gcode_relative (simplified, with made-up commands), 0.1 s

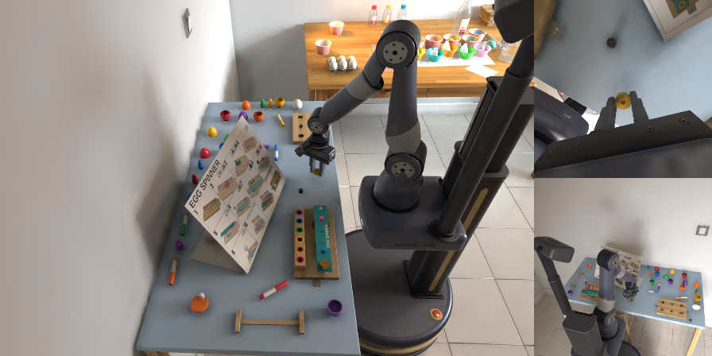R 325 -98 42, 0 0 -100, 82 -57 0, 27. Base. Camera 407 874 957, 8 -71 -70, -100 -6 -5

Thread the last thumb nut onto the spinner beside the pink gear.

G91 G1 X-0.3 Y11.7 Z9.6 A-0.1 B0.0 C6.0 S0.2
